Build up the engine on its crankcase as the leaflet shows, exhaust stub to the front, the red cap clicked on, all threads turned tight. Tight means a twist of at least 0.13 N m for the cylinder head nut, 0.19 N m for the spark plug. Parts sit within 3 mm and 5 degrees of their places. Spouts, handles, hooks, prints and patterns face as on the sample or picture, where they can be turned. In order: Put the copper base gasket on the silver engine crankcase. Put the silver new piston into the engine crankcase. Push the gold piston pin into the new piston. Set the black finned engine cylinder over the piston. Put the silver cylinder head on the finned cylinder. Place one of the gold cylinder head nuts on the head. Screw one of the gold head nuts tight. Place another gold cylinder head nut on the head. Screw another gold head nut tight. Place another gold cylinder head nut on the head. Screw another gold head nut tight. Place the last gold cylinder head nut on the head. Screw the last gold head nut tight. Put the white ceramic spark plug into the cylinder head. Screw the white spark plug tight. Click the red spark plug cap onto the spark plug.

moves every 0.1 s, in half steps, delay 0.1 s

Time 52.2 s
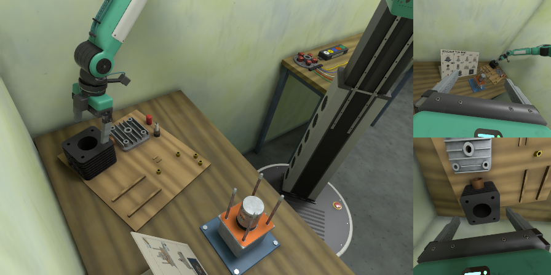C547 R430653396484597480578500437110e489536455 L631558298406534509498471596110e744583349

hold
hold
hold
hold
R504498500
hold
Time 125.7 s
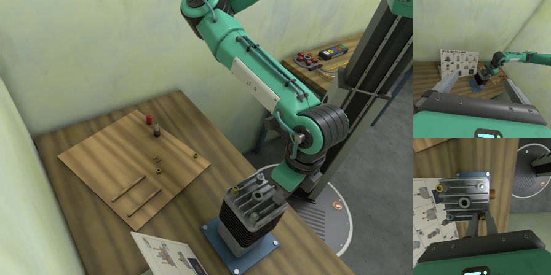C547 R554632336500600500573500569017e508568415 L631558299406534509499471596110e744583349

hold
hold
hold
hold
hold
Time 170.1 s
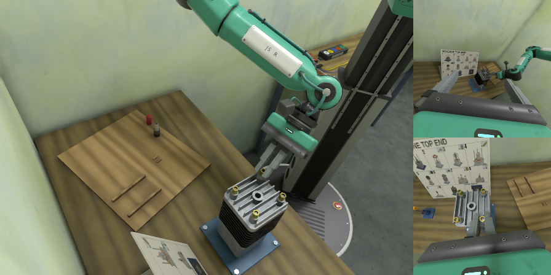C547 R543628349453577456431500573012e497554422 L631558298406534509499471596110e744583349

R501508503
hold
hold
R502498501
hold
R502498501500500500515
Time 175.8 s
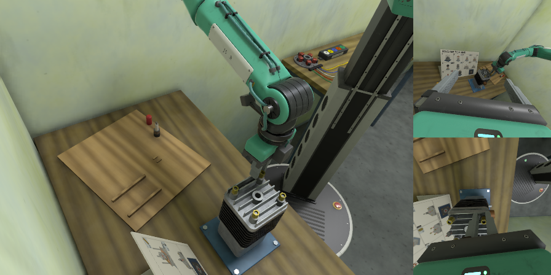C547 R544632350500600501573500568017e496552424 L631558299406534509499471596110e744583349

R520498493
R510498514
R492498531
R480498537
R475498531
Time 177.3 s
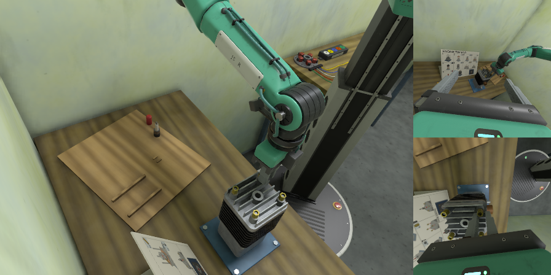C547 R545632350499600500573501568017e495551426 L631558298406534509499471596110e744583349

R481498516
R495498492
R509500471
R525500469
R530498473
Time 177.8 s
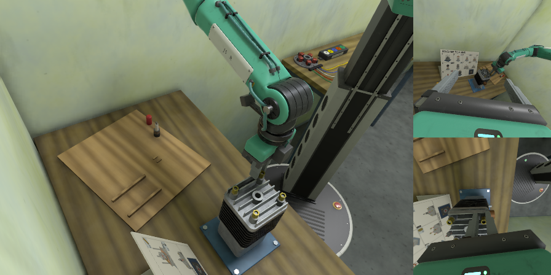C547 R544632351500600501573500568017e496552424 L631558299406534509499471596110e744583349

R522498491
R511498515
R492498533
R479498539
R475498531
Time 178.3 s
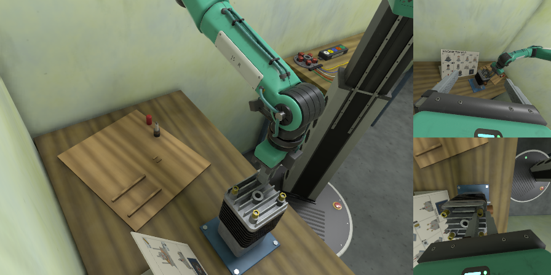C547 R546632349499600500573501568017e496552424 L631558298406534509499471596110e744583349

R480498514
R495498490
R511500472
R524500471
R529500475
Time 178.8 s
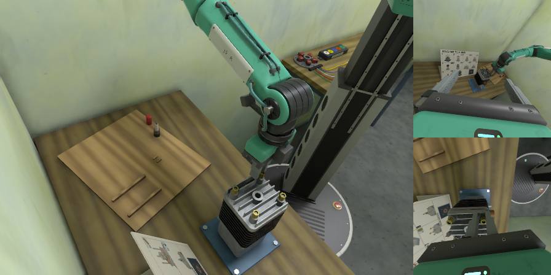C547 R543632351500600501573500568017e495551426 L631558299406534509499471596110e744583349

R522498491
R510498514
R492498531
R477498538
R475498531
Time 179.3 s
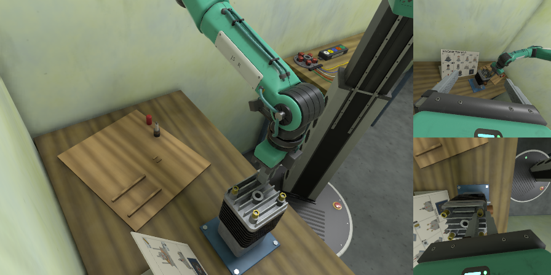C547 R545632350499600499573501568017e495551426 L631558298406534509499471596110e744583349

R482498514
R495498490
R509500471
R525500469
R530498471
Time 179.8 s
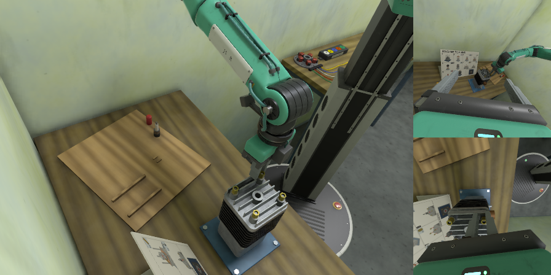C547 R543632351500600501573500568017e495551426 L631558299406534509499471596110e744583349

R520498482
hold
hold
hold
hold
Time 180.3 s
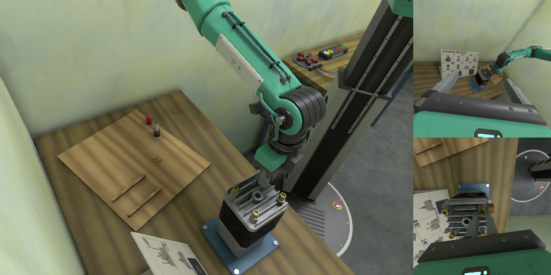C547 R547632347499600500573500568017e497554422 L631558298406534509499471596110e744583349

hold
R505498510e496494499
R503498520
R492498521
R483500517
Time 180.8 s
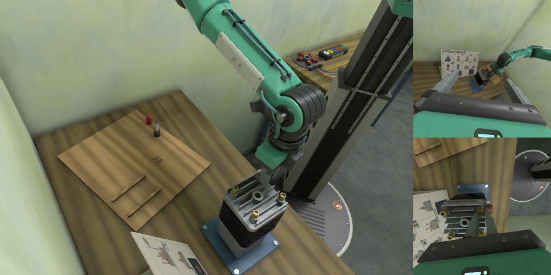C547 R547632348499600500573501568017e496553423 L631558298406534509499471596110e744583349

R486500514
hold
hold
hold
hold
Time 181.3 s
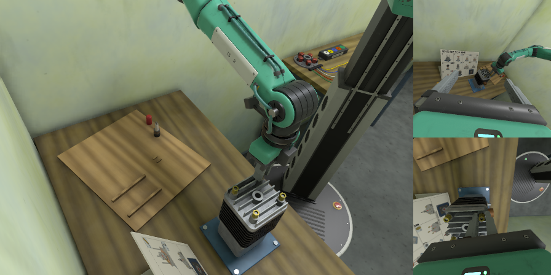C547 R544632351499600500573500568017e495552425 L631558298406534509499471596110e744583349

hold
R500496513
R498496523
R490496520
R487498512
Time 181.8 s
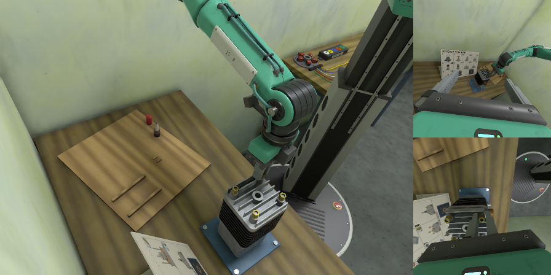C547 R544632352499600500573501568017e495551426 L631558298406534509499471596110e744583349

R493498495
R504500478
R520500469
R528500470
R525498484
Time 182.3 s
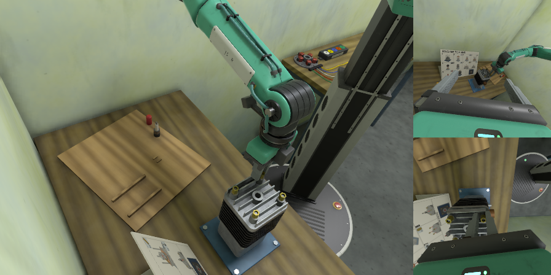C547 R545632349500600501573500568017e496553423 L631558299406534509499471596110e744583349

R516498502
R502498524
R487498536
R476498536
R476500529
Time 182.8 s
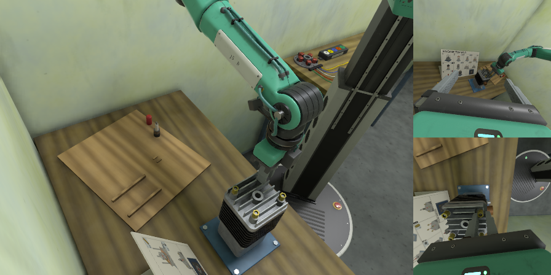C547 R545632350499600499573501568018e496552425 L631558298406534509499471596110e744583349

R486500510
R496498488
R512498481
R519500488
R515498493
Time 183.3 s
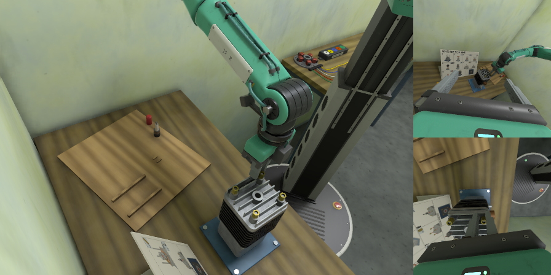C547 R543632352499600501573500568017e495551426 L631558299406534509499471596110e744583349

hold
hold
hold
R501500503500500500490
R502500501
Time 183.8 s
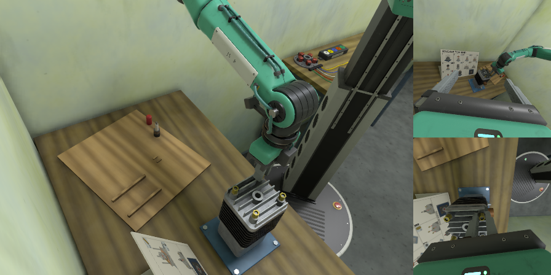C547 R544632351499600500573500568016e495552425 L631558298406534509499471596110e744583349

hold
hold
R504500501500502500500
R504500501500516500500
R504500501500536500500
R504500501500568500500
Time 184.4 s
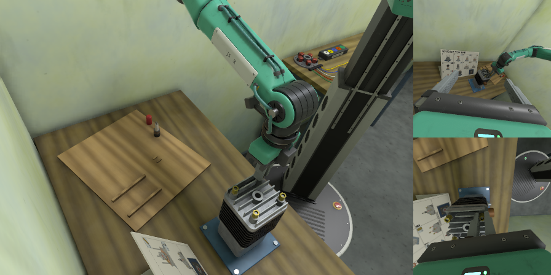C547 R544632350499600500576500565012e496552425 L631558298406534509499471596110e744583349

R504500501500596500500e507514505
R504500501500608500500
R502500501500610500500
R502500501500612500500
R501498503500470500500
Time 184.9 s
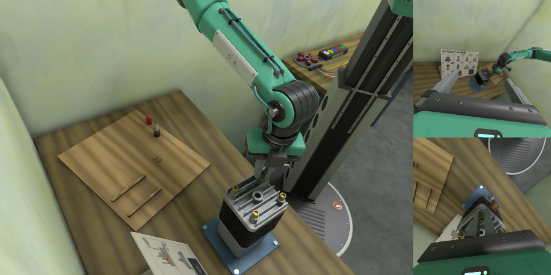C547 R544632351499600500598501481012e498557428 L631558298406534509499471596110e744583349

hold
hold
hold
hold
R502498501500520500500
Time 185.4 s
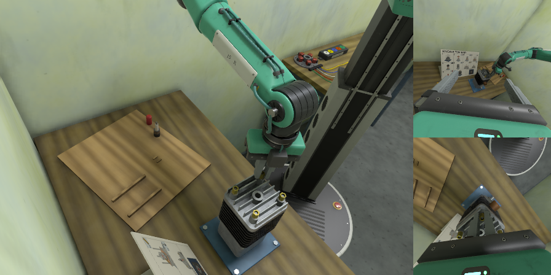C547 R544632351499600500600501503012e497555427 L631558298406534509499471596110e744583349

R502498501500538500500
R502498501500530500500
hold
hold
R501498503500500500511
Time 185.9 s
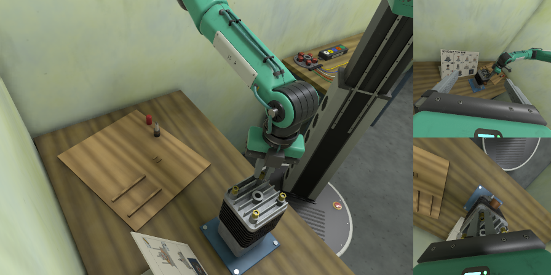C547 R544632351499600500599501486012e498557428 L631558298406534509499471596110e744583349

R502498501500498500500
hold
hold
hold
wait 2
R499482504500490500500
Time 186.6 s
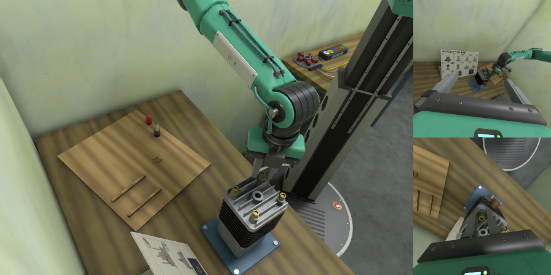C547 R545632350499600501599501487023e498557428 L631558298406534509499471596110e744583349

R495466509500484500500
R482462519502486501500
R466470532506490502500
R451488546507494503500
R438504556509494504503e479460539
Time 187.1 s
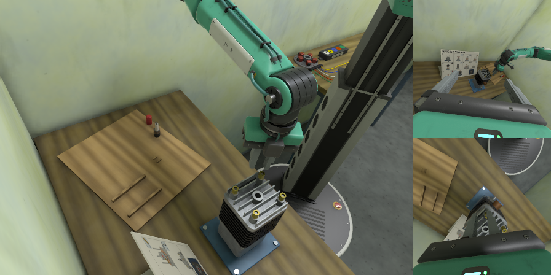C547 R539625355498600503600502498023e493550433 L631558298406534509499471596110e744583349

R428522567514492503500
R422530571518492504505
R423538574521490506500
R423542574526488505500
R423544574528486506500
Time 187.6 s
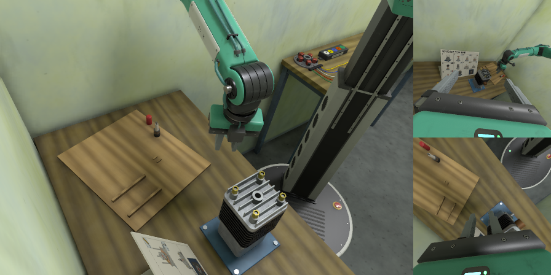C547 R522631371495599515600505505030e490543442 L631558298406534509499471596110e744583349

R425544574530486505500
R428544573532486506500
R428546573532486506500
R428548571531486503500
R428548571527488502500
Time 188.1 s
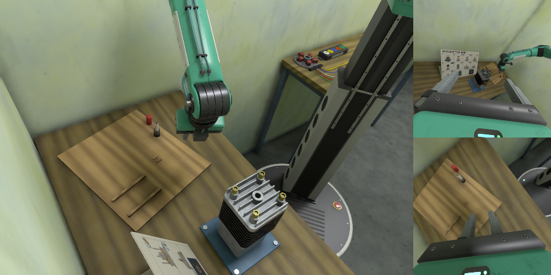C547 R499645392486589543598505520030e491544443 L631558298406534509499471596110e744583349

R431550570523490502500
R433552569520492503500e508518490
R436554568516492502500
R441552565513494500500
R456546554508496501500
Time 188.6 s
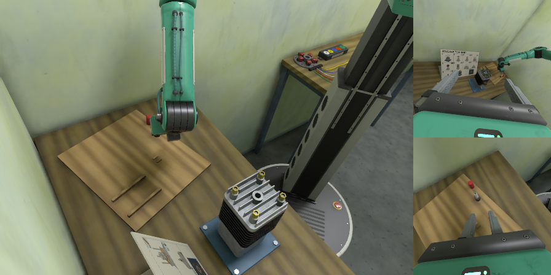C547 R481660410482579559596501528030e493549442 L631558298406534509498471596110e744582349

R471534536506498502500
R486516520
hold
hold
hold
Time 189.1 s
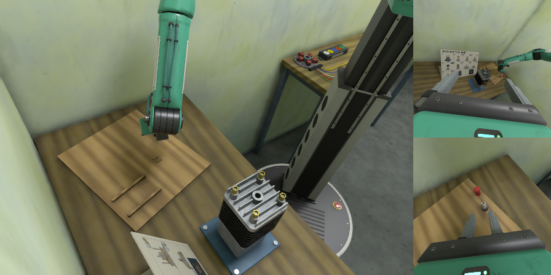C547 R475666417481577561596500530030e494552442 L631558298406534509499471596110e744582349

hold
hold
R504498500
hold
R504496500
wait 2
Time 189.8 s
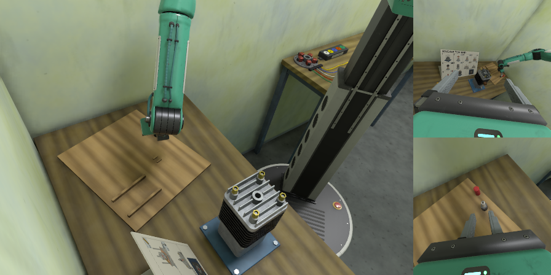C547 R476666417481577561596500530030e494552442 L631558298406534509499471596110e744582349

hold
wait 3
R499512515
R498526527
R497536537
R495538541499502502500
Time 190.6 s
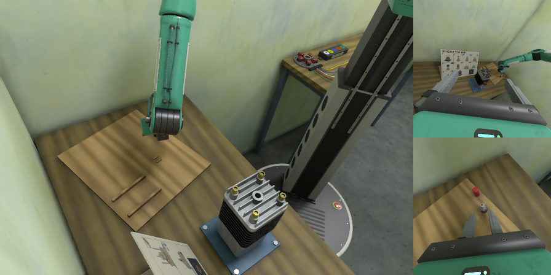C547 R475670420481577561596500530030e495553442 L631558298406534509499471596110e744582349

R494536538
R496528528
R498522523
R498518516
R500510513
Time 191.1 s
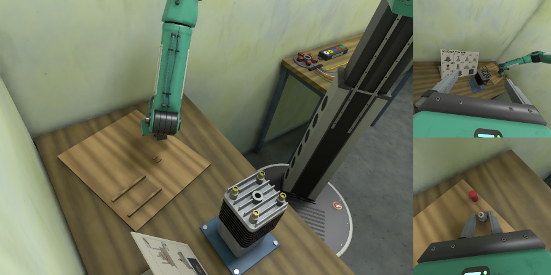C547 R473678428481577561596501529030e497558443 L631558298406534509499471596110e744582349

hold
hold
R502496501500500500484
hold
hold
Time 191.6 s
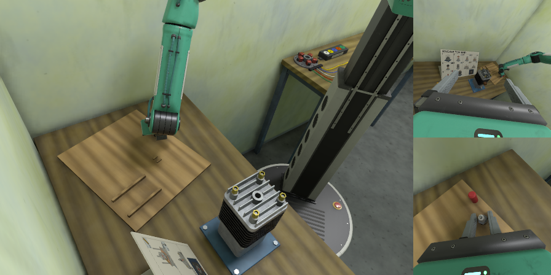C547 R473679429481576562596501529019e498559443 L631558298406534509499471596110e744582349

R503498499
hold
R502498501500500500495
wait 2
R502478501
R504458500
R510446491497496497500
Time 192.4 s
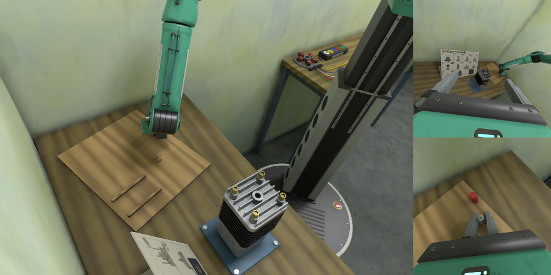C547 R473675429481576562596501529019e496556445 L631558298406534509499471596110e744582349

R520446480496492494500
R531442469494486493500
R540436457493482491500
R549432444492476488500
R558432436490468486500
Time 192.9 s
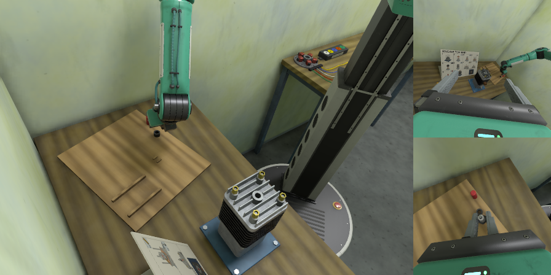C547 R480662420479581555592497540019e492546449 L631558298406534509499471596110e744582349

R562434432487458484500e487462501
R564436428485450484500
R565436424482442485500
R568440423482434487500
R566442420482426491500
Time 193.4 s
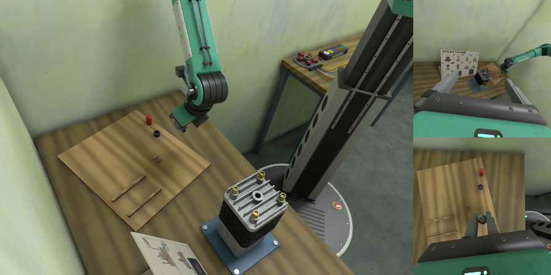C547 R498643399470591529559494581019e489535451 L631558298406534509499471596110e744583349

R567444418482422496500
R568444417485420501500
R568444417486420508500
R570446417489422513500
R570446415489428517500
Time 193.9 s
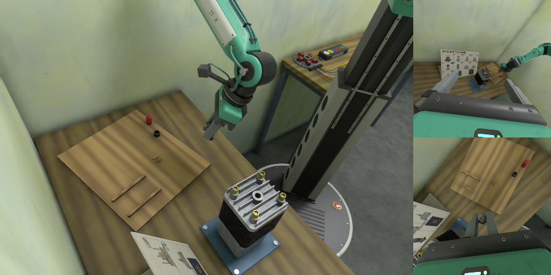C547 R514630379460592495497505600019e488535449 L631558298406534509499471596110e744583349

R570450415490436520500
R572452416492444521500e511534438
R576458418494452521500e515540427
R573466419495460519500e521544420
R568482427496470518500e526548424
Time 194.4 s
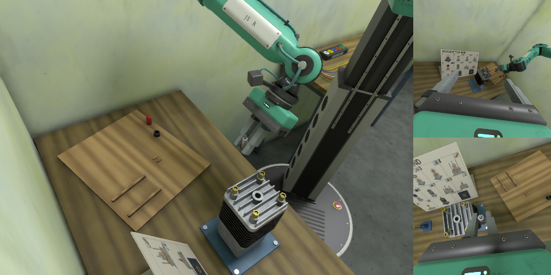C547 R533618356455583466446505584019e491543435 L631558298406534509498471596110e744582349

R557496440497478514500e528540431
R542510458496484509500
R528516472498490506500
R518516486499494504500
R512510490499496502500
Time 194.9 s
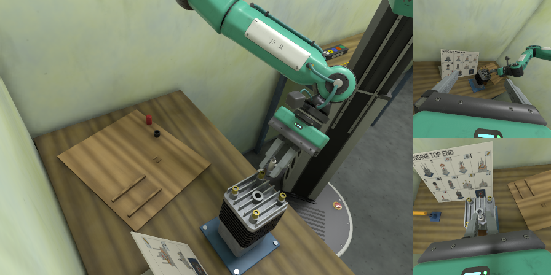C547 R545620343453577457432500574019e498554419 L631558298406534509499471596110e744582349

R508506495499496502500
R506504496
hold
hold
hold
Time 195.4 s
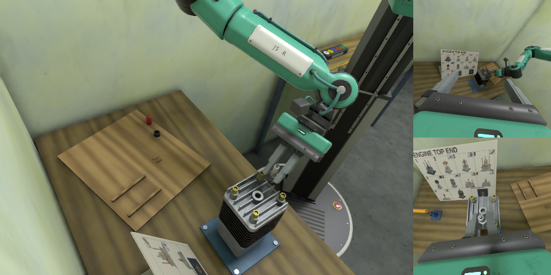C547 R546621341453577456431500573019e499555418 L631558298406534509499471596110e744582349

hold
hold
R500498504
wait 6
R489506489
R477514476
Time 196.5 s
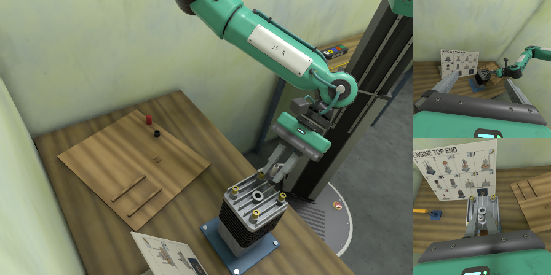C547 R545621342453577456431500572019e499555418 L631558298406534509499471596110e744582349

R470518472
R475518476
R486516486
R495514496
R501512503
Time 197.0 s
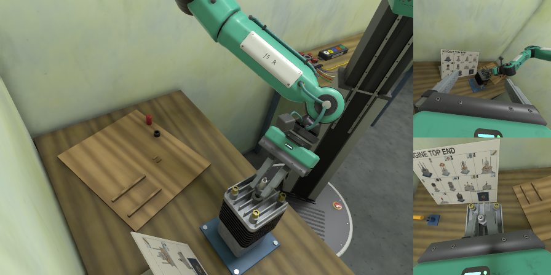C547 R539626335453577456431500573019e499555418 L631558298406534509499471596110e744582349

R503510503
R501510503
R499510502
hold
hold
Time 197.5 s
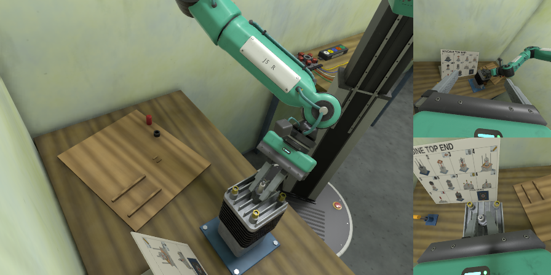C547 R539630336453577456431500572019e499556418 L631558298406534509499471596110e744582349

hold
R499498502500500500517
hold
hold
hold
R503498503504500495500
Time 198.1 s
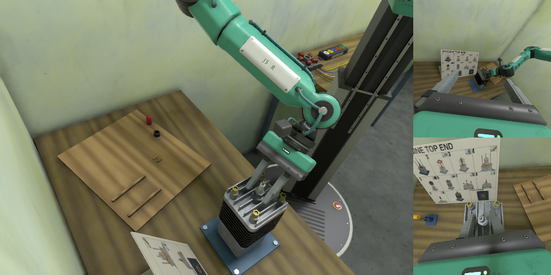C547 R539630336453577456431500572036e499556418 L631558298406534509499471596110e744582349

R505498504511500487500
R505500504521500478500
R504502506530500471500
R506502507534500466500
R505500504533500463500
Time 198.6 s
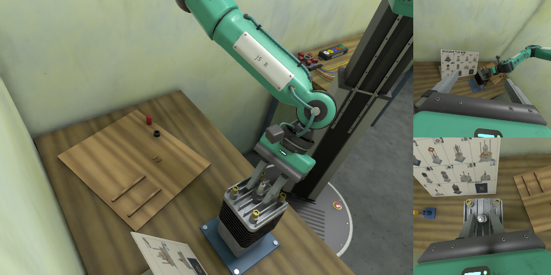C547 R540630336465588468431499573036e498553417 L631558298406534509499471596110e744582349

R504500506530500466500
R504500506528500470500
R505500504525500473500
R506500502521500478500
R503500503515500484500
